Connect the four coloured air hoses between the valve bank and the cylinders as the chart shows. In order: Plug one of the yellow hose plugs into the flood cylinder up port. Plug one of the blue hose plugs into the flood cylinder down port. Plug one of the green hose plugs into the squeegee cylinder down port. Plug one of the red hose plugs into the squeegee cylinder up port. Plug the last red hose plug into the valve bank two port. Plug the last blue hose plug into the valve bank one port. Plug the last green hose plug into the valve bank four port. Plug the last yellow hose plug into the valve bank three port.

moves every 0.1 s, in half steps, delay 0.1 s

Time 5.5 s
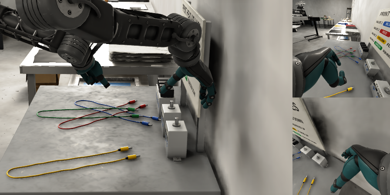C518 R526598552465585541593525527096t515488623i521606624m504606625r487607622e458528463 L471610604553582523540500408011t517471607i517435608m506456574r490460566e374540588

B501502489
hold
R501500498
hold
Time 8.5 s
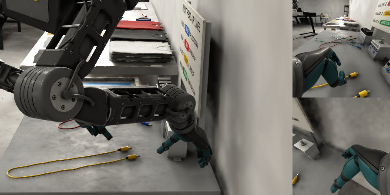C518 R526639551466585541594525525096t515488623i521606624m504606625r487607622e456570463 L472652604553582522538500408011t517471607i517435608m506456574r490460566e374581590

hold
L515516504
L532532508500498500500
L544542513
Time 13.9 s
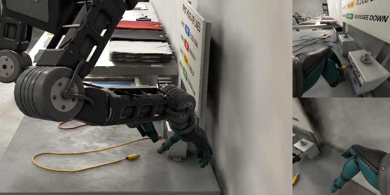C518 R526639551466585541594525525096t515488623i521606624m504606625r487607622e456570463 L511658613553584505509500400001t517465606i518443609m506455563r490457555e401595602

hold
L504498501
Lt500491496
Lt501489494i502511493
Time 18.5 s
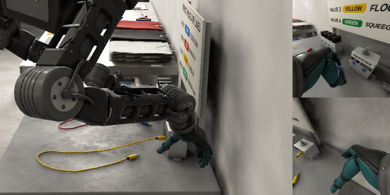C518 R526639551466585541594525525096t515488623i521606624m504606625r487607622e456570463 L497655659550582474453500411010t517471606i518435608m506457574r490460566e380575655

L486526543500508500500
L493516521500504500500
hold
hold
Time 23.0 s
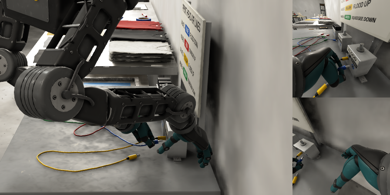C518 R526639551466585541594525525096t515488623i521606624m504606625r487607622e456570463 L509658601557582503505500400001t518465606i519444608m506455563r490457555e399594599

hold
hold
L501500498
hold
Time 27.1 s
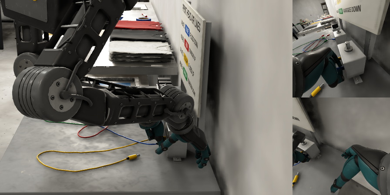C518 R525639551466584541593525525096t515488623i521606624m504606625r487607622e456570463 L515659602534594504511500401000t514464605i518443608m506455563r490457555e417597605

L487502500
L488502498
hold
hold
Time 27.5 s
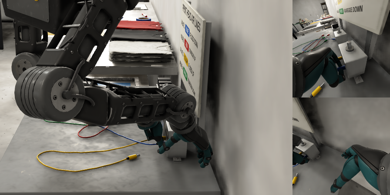C518 R526639551466585541594525525096t515488623i521606624m504606625r487607622e456570463 L514659602534594504510500401000t517465606i518444608m506455563r490457555e416597605

L497500500t501489494i502511493
L500500500t499500500i500501500
L500498500t500502500i500498500
L499494502t501505501i500496500
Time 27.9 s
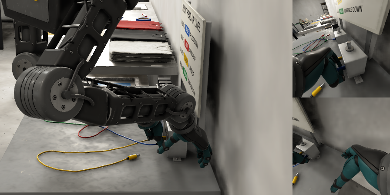C518 R526639551466585541594525525096t515488623i521606624m504606625r487607622e456570463 L515658602534594504511500401002t516466606i518442609m506455563r490457555e417597605

L492476504500502500500t501508502i499492499m500501503r500501503
L483458514500502497500t501504500m500501507r500502506
L473460545499506494500i499496499m500502507r500503506
L468476577501508493500t500499499m500500506r500501506e442498564
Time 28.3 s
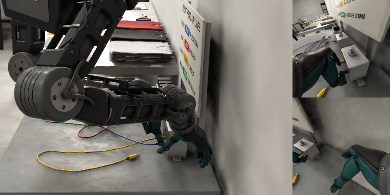C518 R526639551466585541594525525096t515488623i521606624m504606625r487607622e456570463 L511652606536593502508499400011t517472607i517435608m506457569r490459561e411597608

L464490597501510493500t500499500m500500505r500500504e439492577
L466498601501510493500t500499500i500501500r500500503e439486577
L464502600499510492500r500500502e440480575
L466504601499508492500e443474575
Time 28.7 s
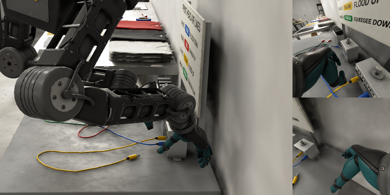C518 R526639551466585541594525525096t515488623i521606624m504606625r487607622e456570463 L504651626541591500501499400010t517471607i518435608m506457574r490460565e398594624

L466502601501508493500e446468572
L466502601501510493500e449464572
L466504601498510493500e450460570
L466504601498508493500e455454567
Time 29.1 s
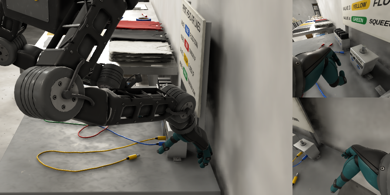C518 R526639551466585541594525525096t515488623i521606624m504606625r487607622e456570463 L497651648545589496494499400010t517471606i518436608m506457574r490460566e387587639

L466502601501508493500e459450565
L466502601501510493500e462448562
L466504601501510493500e466448557
L466504601501510493500e472448552
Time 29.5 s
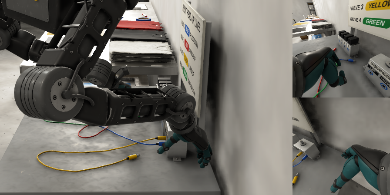C518 R526639551466585541594525525096t515488623i521606624m504606625r487607622e456570463 L490651669550587493488499401010t517471606i518436608m506457574r490460566e379576652

L464508600499510492500e477452546
L464516600499510492500e484458536
L466524594499510492500e494472526
L473530584501508493500e503488515
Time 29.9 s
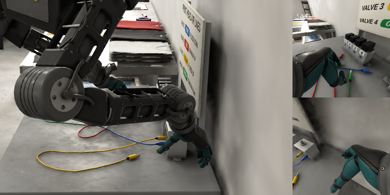C518 R526639551466585541594525525096t515488623i521606624m504606625r487607622e456570463 L483654690554583489480499402010t517471606i518436608m506457574r490460566e376567660

L479528563501506496500e505500507
L487520538500504497500
L495512519
hold
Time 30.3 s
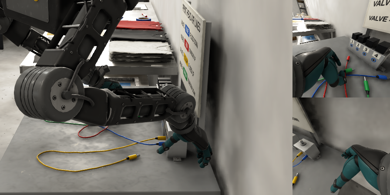C518 R526639551466585541594525525096t515488623i521606624m504606625r487607622e456570463 L480659699556582486477500403010t517471606i518436608m506457574r490460566e377568661

hold
L500500500
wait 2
L517508496500500497500
L533518491500502497500
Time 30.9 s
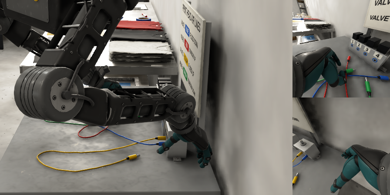C518 R526639551466585541594525525096t515488623i521606624m504606625r487607622e456570463 L480659700556582487477500403010t517471606i518436608m506457574r490460566e377569661

L537524489
L531526494498502499500
L518522497
L508516496
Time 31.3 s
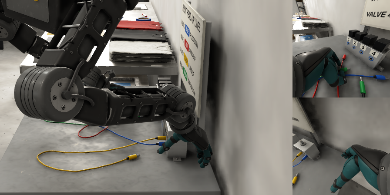C518 R526639551466585541594525525096t515488623i521606624m504606625r487607622e456570463 L487663698557581486476500403010t517471606i518436608m506457574r490460566e382574659

L501510498
hold
Lm500500501
hold
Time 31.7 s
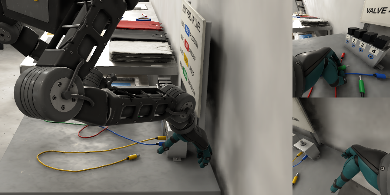C518 R526639551466585541594525525096t515488623i521606624m504606625r487607622e456570463 L488666698557581485476499403010t517471606i518436608m506457574r490460566e384576658

hold
Lm499499501
hold
L500498500t500495500i500505500
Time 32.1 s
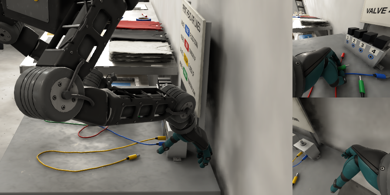C518 R526639551466585541594525525096t515488623i521606624m504606625r487607622e456570463 L488666698557581485476500403009t517470606i518436608m506456574r490460566e384575658

L500496500
L500496500i500505500
Li500505500
Lt500501500i501505500
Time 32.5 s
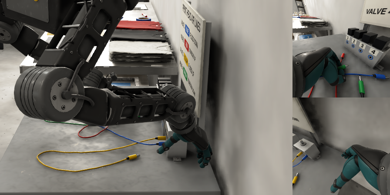C518 R526639551466585541594525525096t515488623i521606624m504606625r487607622e456570463 L488665698557581485476500403003t517466607i518440608m506456574r490460566e384575658

Lt501500498i501504498m501500499
L500498500t501491495i502510494m501500497r500500498
Lt502483491i503515490r500500497
L500488497t502482491i503516490m500500497r500500497
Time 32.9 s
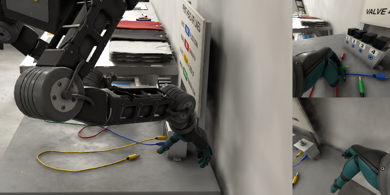C518 R526639551466585541594525525096t515488623i521606624m504606625r487607622e456570463 L488665698557581485476500403001t517466605i519443607m507456572r490460565e384575658

L501474496500496500500m500500497r500500497
L504466480500492500500m500500497r500500497
L510470446500490500500m500500497r500500497e484500484
L516482415500488500500m500500497r500499497e490518465
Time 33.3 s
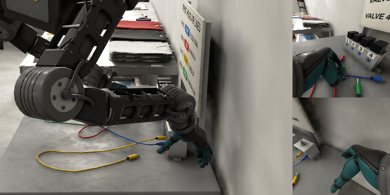C518 R526639551466585541594525525096t515488623i521606624m504606625r487607622e456570463 L488659695557581487479500402000t517465606i519443608m507456569r490460561e381573658

L520492400500486500500e495532449
L521498398500486500500m500500497r500499497e501540442
L521498398500488500500e507540435
L523500397500488500500e510540431
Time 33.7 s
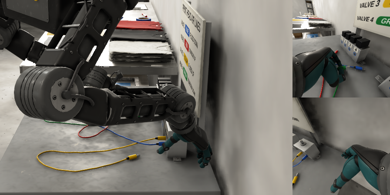C518 R526639551466585541594525525096t515488623i521606624m504606625r487607622e456570463 L492658674558581493489500401000t517465606i519443608m507456565r490458557e380581646

L521500396500486500500m500499498r500499499e514538429
L521500396501486498500e519536427
L521500398500488500500e521532427
L527500414500488500500e529528433
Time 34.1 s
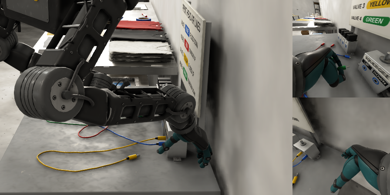C518 R526639551466585541594525525096t515488623i521606624m504606625r487607622e456570463 L497658652559581499498500400001t517465606i519443608m507455563r490457556e384588631

L540500442500490500500e542526449
L547502471500494500500e545522467
L539502491500496500500e537516484
L524502499
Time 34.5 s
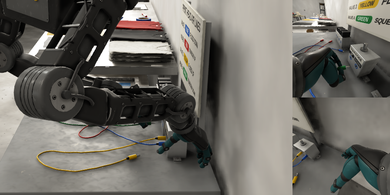C518 R526639551466585541594525525096t515488623i521606624m504606625r487607622e456570463 L505658642559581502504500400001t517465606i519443608m507455563r490457556e392593623

hold
L504500501
hold
hold
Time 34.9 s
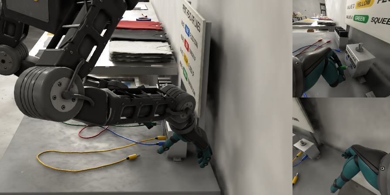C518 R526639551466585541594525525096t515488623i521606624m504606625r487607622e456570463 L507658642559581503505500400001t517465606i519443608m507455563r490457556e394593623

hold
L506500499499494507500
L514500499499488514500
L518500497500490513500
L514500499
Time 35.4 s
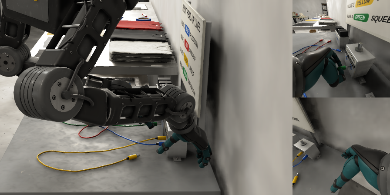C518 R526639551466585541594525525096t515488623i521606624m504606625r487607622e456570463 L509658642554584505510500401001t517465606i519443608m507455563r490457556e399595620

hold
hold
hold
L507498501t504481489i504519487
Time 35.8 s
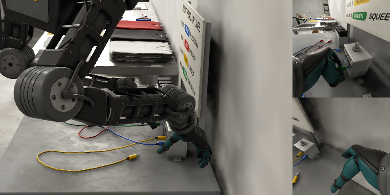C518 R526639551466585541594525525096t515488623i521606624m504606625r487607622e456570463 L510659642552585506511501401001t517465606i519443608m507455563r490457556e400595620

L510498500t504481488i504519486
L514498501t504479488i505520486
L516498503i505520486
L517496501500498497500
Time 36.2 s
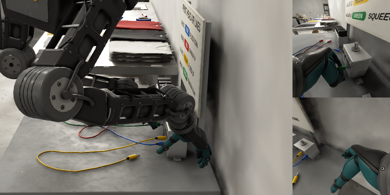C518 R525639551466585541593525525096t515488623i521606624m504606625r487607622e456570463 L511658642552585506511501401000t516464606i518443608m507455563r490457556e401596619

L516496500
L520496501
L527494502
L534492502e525502510
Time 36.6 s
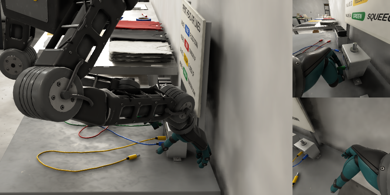C518 R525640551466584541593525525096t515488623i521606624m504606625r487607622e456570463 L512659642552585507512500401000t515464605i518443608m507455563r490457556e403596619

L540492502e530502517
L536492501e524502512
hold
hold
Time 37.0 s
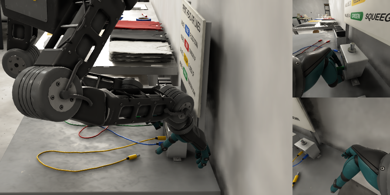C518 R524640551466584541593526525096t515488623i521606624m504606625r487607622e456570463 L514659642552585507512501401000t513464605i518443608m507455563r490457556e405596621

L512496502
L499498502
L492500501
L489502501
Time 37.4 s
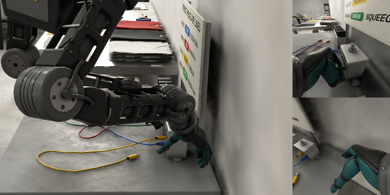C518 R526639551466585541594525525096t515488623i521606624m504606625r487607622e456570463 L513658642553584506512500401000t515464606i518443608m507455563r490457556e403596621

L489502501
Lt504479486
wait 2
L497500500t502489494i502511494
L502500501t501500500i500501500
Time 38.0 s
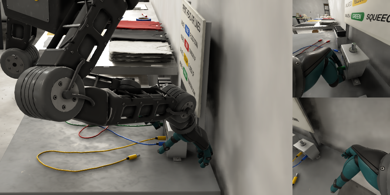C518 R526639551466585541594525525096t515488623i521606624m504606625r487607622e456570463 L513659642553585506511500401000t516465606i518443608m507455563r490457556e403596621

L502498501t500502500i500498500
L499494502t500504500i499496499
L491474505500498500500t501507500i499492499m500501503r500501502
L483456514500494500500m500501507r500501505
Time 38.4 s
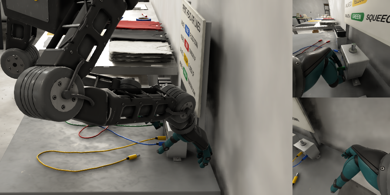C518 R526639551466585541594525525096t515488623i521606624m504606625r487607622e456570463 L513657642553585507512500401006t516468606i518440608m507455563r490457556e402595621

L477462538501484498500t502501500i500497500m500502507r500501505e485496509
L476478563501476498500m500500506r500501506
L473492586501472498500m500500505r500501505
L470500597500470497500r500501504
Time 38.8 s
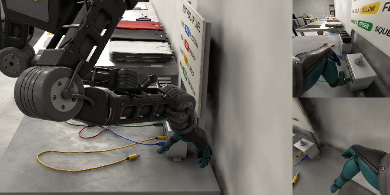C518 R526639551466585541594525525096t515488623i521606624m504606625r487607622e456570463 L508650652552584514524501403010t517471606i518435608m507457571r490459563e400595623

L469506601501468498500e508500519
L472504604501468498500e513500521
L472502604501468498500e518500520
L471504601501468498500e520500517
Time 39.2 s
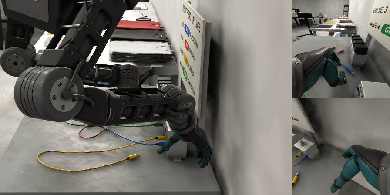C518 R526639551466585541594525525096t515488623i521606624m504606625r487607622e456570463 L502651674549583526546500411010t518471606i518435608m507457574r490460566e402595627

L472510594501468498500e527502517
L476516586501470498500e530502517
L478528583501476498500e530500520
L478536580501482498500e528496523
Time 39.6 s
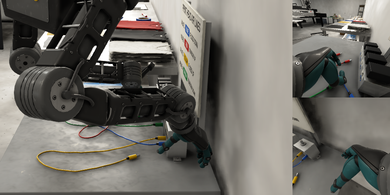C518 R526639551466585541594525525096t515488623i521606624m504606625r487607622e456570463 L496654694544582537564500423010t518471606i518435608m507457574r490460566e408595631

L482532563500488500500e522496521
L488522539500492500500
L495514519
L498506506500498500500
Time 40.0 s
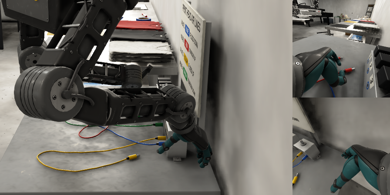C518 R526639551466585541594525525096t515488623i521606624m504606625r487607622e456570463 L492660706541582540570500429010t518471606i518435608m507457574r490460566e411594634

hold
L500500500
hold
hold
L512508510500502500500
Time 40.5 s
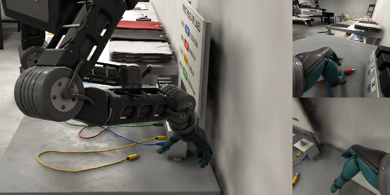C518 R526639551466585541594525525096t515488623i521606624m504606625r487607622e456570463 L492660706541582540571500429010t518471606i518435608m507457574r490460566e411594634

L523516519500504500500
L528520523500504500500
L519522518
L511520509500502500500
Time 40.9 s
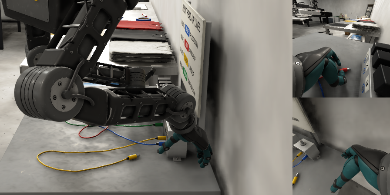C518 R526639551466585541594525525096t515488623i521606624m504606625r487607622e456570463 L497664711541582540569500428010t518471606i518435608m507457574r490460566e418594636

L506514502
L500508500
L500504500
hold
